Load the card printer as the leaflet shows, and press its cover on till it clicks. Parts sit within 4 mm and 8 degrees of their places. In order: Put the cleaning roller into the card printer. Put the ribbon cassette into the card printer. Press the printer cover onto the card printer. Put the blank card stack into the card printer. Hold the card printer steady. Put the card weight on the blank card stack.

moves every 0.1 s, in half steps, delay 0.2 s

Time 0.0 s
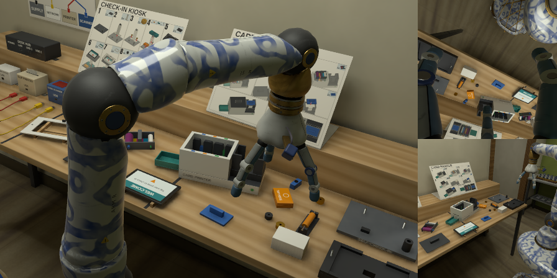C530 R538619419500600500413500549142t500418647i571541647m429541647e471564376

hold
B503501500
B509505500
B518511501
B526516501
B533519501
B540522502
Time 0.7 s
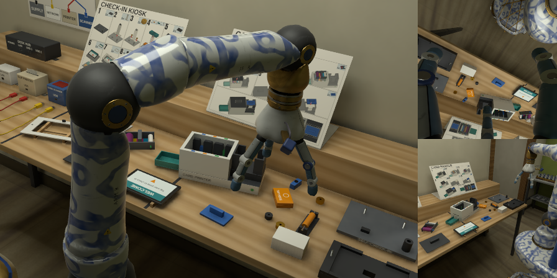C530 R538619426500600500413500549142t500418647i571541647m429541647e471564380

B543524502
B545526502
B544526502
B543525501
B538522501
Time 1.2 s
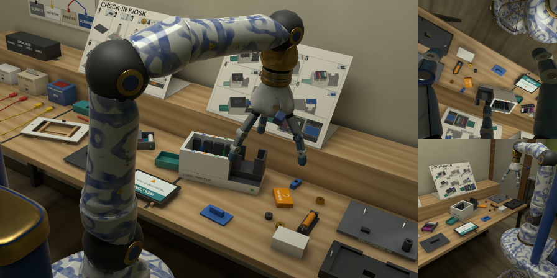C530 R538619452500600500413500549142t500418647i571541647m429541647e471564405

B532518501
B525514501
B516509501
B507504500
hold
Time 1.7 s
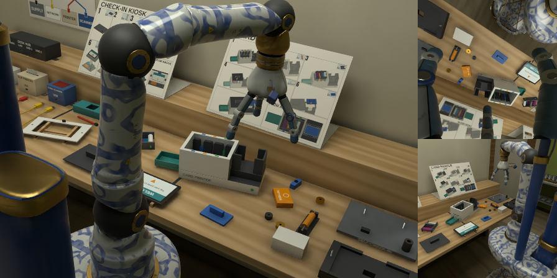C530 R537619472500600500412500548142t500418647i571541647m429541647e471564426

hold
hold
hold
hold
R508510502t500505500i495497500m505497500
R518522505t500511500i491495500m509495500
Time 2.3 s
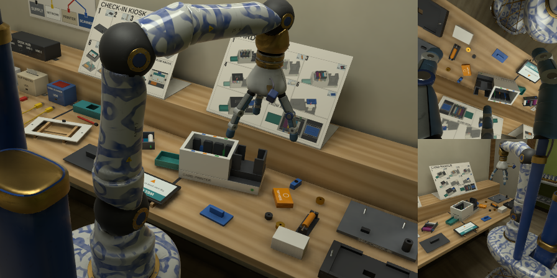C530 R537619473500600500412500548142t500418647i571541647m429541647e471564429

R526532507t500511500i490494500m510494500
R529538509t500509499i491495499m509495499
R529540509t500507500i491495500m509495500
R530540507t500505500i490495500m510494500
R530538507501502498500t500506500i490494500m510494500
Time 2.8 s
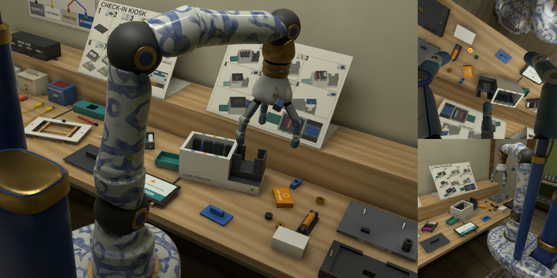C530 R542626475499600500412499548122t500431647i559534647m441534647e474564433

R532538508t500507500i490494500m510494500
R531540510t500508500i490494500m510494500
R531540510500502500500t500508500i490494500m510494500
R530540507t500508500i490494500m510494500
R530540507t500508500i490494500m510494500
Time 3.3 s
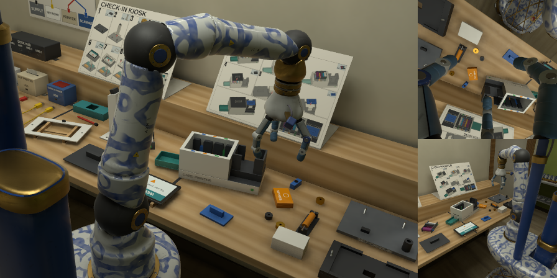C530 R550636477499600500413499549092t500441647i545526647m455526647e480566440

R530540507499502497500t500509500i489494500m511494500
R529538509t500510500i490494500m510494500
R531540510501502498500t500512500i495497500m505497500
R532540508t500512500i496498500m504498500
R530540507t500512500
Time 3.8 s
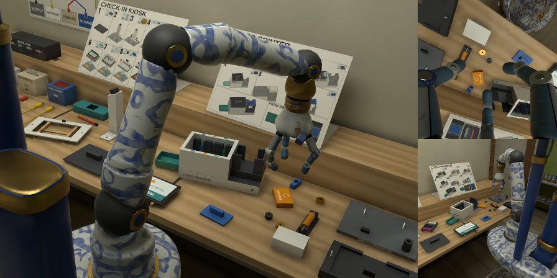C530 R559647479499600500414500551060t500455647i530517647m470517647e487569447

R529540509501502498500t500508498i487493496m513493496
R529538509t500502500i499500500m501500500
R531538510t500501500i502501500
R532540508
R530540507500502500500
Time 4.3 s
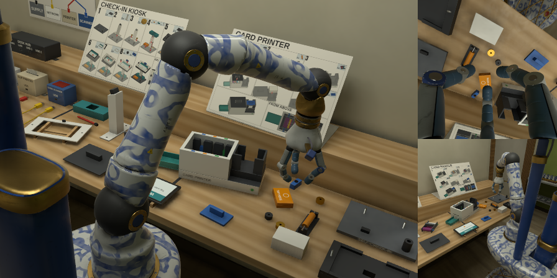C530 R567658482500600500414500552036t500470646i520512645m480512645e495573453

R529540509
R530540507501502498500m499500500
R530540507
R529540509
R529540509
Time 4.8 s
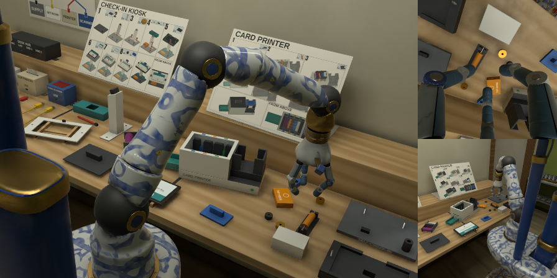C530 R575669485499600500415500553044t500470646i526515646m475515647e504580459

R529540509
R526542507501502498500
R524544506e522530521
R519538506e519526519
R513532505e517520511
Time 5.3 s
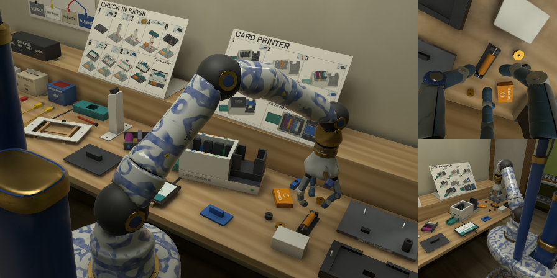C530 R583681487500600500416500554044t500470646i526515646m474515647e513587463

R506518501e510510503
R502506501
R500500500498500499500
hold
R500500500500500500500
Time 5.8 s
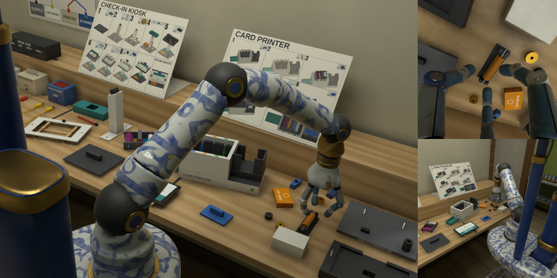C530 R586687488500600501416500554044t500470646i526515646m474515647e516592466

R498500499
R495502502
R490506506
R486514508
R484518509
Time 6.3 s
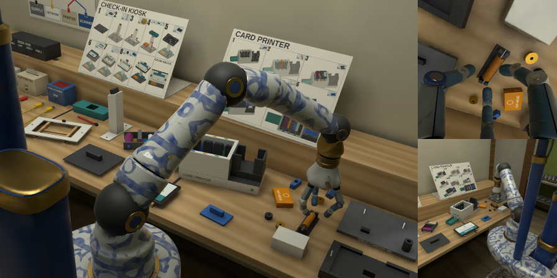C530 R586688488500600500416500554044t500470646i526515646m474515647e516592466

R485526510
R487532507500498500500t500502500i498499500m503498500
R494534503t500504500i496498500m505497500
R497532501t500504500
R500524500t500504500i496498500m505497500
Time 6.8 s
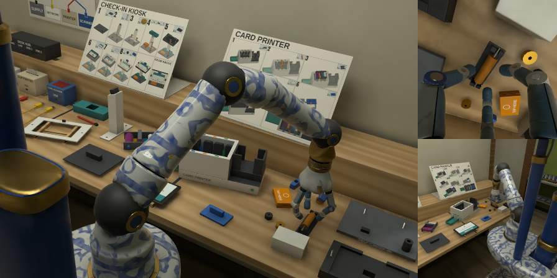C530 R582694490500600500415500553043t500470646i526515646m475515647e515592468

R500514500t500504500i496498500m505497500
R500506500t500504500i496498500m505497500
R500502500t500504500i496497500m505497500
Rt500504500i496497500m505497499
Rt500499500i496497500m501500499
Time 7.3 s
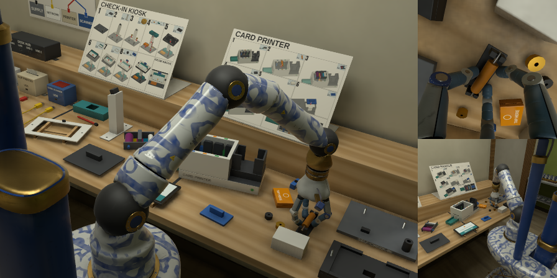C530 R582699490500600500415500553029t500477646i520512646m482510647e516595469

Rt500499500i496497500
Ri496497500m499500500
Ri496497500
Ri495497500
Ri495497500
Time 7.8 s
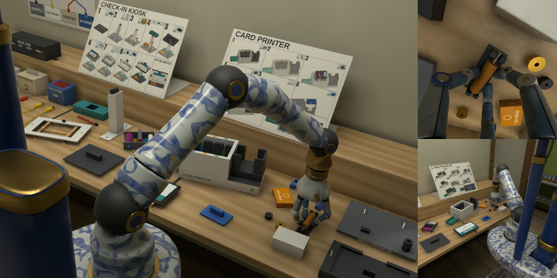C530 R582699490500600500415500553023t500477647i515509647m484510646e516595469

Ri494496499
Ri494496499
Ri494495499
Rt500503499i497497498m502499499
R500496500t500507497i494495495m507496497
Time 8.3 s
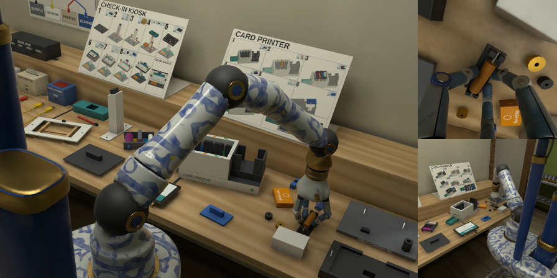C530 R582699490500600500415500553020t500476647i510507648m484509647e516595469

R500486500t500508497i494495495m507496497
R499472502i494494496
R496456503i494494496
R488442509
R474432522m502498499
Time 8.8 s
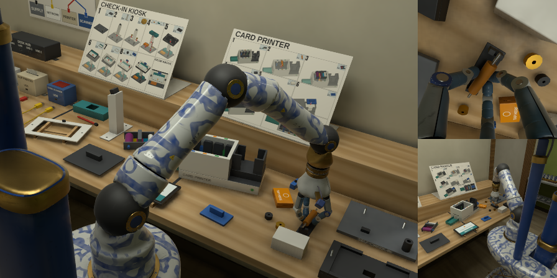C530 R582696491500600500415500553014t500477646i506507646m489507645e515593468

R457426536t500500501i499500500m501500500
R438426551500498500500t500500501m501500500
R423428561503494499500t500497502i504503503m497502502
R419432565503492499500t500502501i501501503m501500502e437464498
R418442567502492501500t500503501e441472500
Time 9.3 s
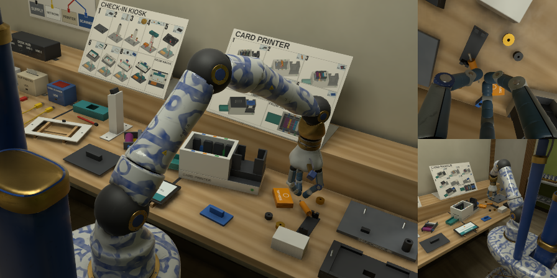C530 R573678498501600500415501553006t500483645i503501644m489506645e505584466

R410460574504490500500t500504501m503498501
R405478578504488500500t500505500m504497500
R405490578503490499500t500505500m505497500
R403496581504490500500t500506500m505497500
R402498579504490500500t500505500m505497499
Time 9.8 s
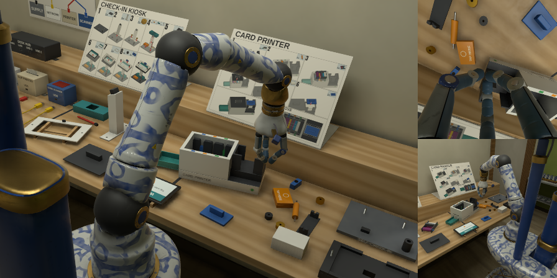C530 R549665517502600504411500545004t500486647i505502647m490506647e489576465

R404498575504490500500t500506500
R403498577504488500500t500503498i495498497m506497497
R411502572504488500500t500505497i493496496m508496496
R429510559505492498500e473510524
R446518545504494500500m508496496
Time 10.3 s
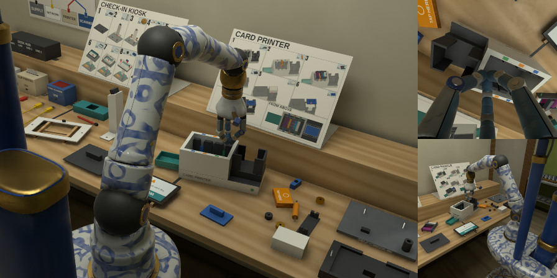C530 R522665538503600507407500536000t500492648i506503648m493504648e480576469

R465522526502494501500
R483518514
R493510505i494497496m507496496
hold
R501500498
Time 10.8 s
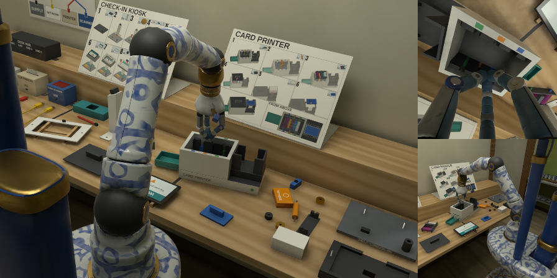C530 R510669548503600509405500531000t500492647i506503648m494503648e476578474

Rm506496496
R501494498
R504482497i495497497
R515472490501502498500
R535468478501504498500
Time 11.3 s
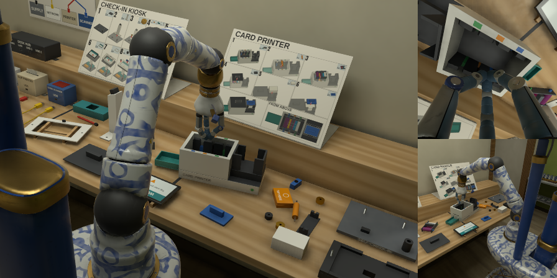C530 R509669548503599510405500530000t500492647i506503647m493503647e476578473

R550474466500512500500t500503498i496497497m504497497
R562488458499526502500t500494499i505502499m496502499
R566500454499544502500t500483500i516509500m484509500
R566504454497564501500t500480500i521512500m480512500
R568504455497580501500
